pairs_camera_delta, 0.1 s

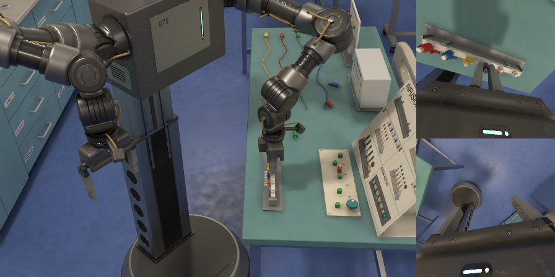R -222 98 1188, 6 79 62, -70 47 -53, 110. L 203 91 1593, 6 79 62, 4 61 -79, 13. Camera 1138, -6 -79 -62

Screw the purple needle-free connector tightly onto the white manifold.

R: position x=+0 y=+0 z=+0 | L: position x=+0 y=+1 z=+0 rotation rx=+1.8 ry=+23.6 rz=+18.5 grip=-13
